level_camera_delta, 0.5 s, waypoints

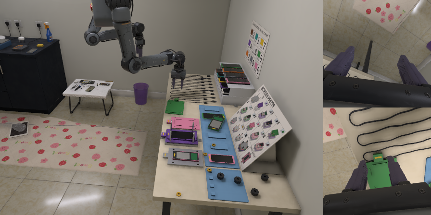R 135 730 1497, 0 100 -1, 99 0 -13, 45. L -158 634 1876, 0 100 0, -27 0 96, 94. Base. Camera 828, 2 52 86, 100 -3 0

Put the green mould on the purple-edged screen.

R498579479501501500500 L500500500 B500500500
